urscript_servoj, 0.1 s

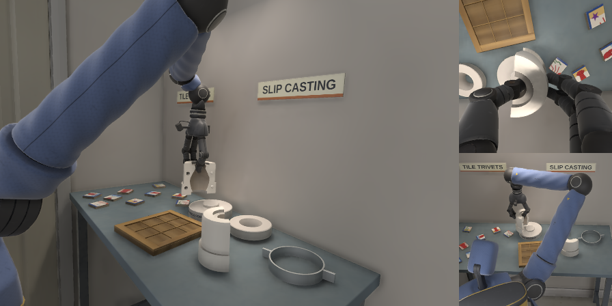R joints -17 139 30 113 -73 45 86, 624 -392 174, -1 1 -100, 57 82 1, 33, tips 0 -27 176, 15 28 177, -15 28 178. Torso joints 380. Base. Camera -226 -849 344, 93 35 -12, 36 -93 5
servoj([-0.2893, 2.4233, 0.5305, 1.9673, -1.2672, 0.7776, 1.4938])
rq_move(200)
set_thumb([0.000, -0.027, 0.176])
set_index([0.015, 0.028, 0.177])
set_middle([-0.015, 0.028, 0.178])
set_torso([0.380])
set_base([0.000, 0.000, 0.0000])

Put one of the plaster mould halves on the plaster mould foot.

servoj([-0.3017, 2.4345, 0.4944, 1.9352, -1.2498, 0.7541, 1.3300])
rq_move(225)
set_thumb([0.000, -0.010, 0.169])
set_index([0.015, 0.015, 0.174])
set_middle([-0.015, 0.015, 0.174])
set_base([0.000, 0.000, -0.0001])
